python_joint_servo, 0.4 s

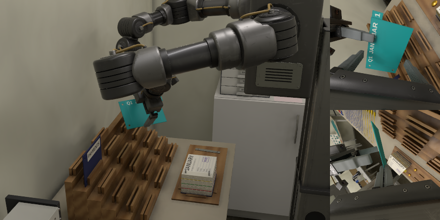R joints 82 23 -95 83 -62 37 -63, 475 -49 302, -46 57 -69, 43 -53 -73, 1. L joints 79 28 -99 125 -44 -43 25, 470 22 292, 43 -53 -73, -46 57 -68, 110. Torso joints 923. Base. Camera 102 1290 830, 21 -90 -38, -98 -22 0
right.servo_j([1.434, 0.402, -1.657, 1.456, -1.077, 0.643, -1.105])
right.gripper.move(0.001)
left.servo_j([1.371, 0.488, -1.732, 2.188, -0.766, -0.752, 0.445])
left.gripper.move(0.110)
torso.move(0.923)
base.move(0.000, 0.000, 0.000)

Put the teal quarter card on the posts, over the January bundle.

right.servo_j([1.434, 0.402, -1.656, 1.457, -1.077, 0.642, -1.104])
right.gripper.move(0.000)
left.servo_j([1.323, 0.461, -1.729, 2.117, -0.718, -0.753, 0.367])
base.move(0.000, 0.000, -0.001)
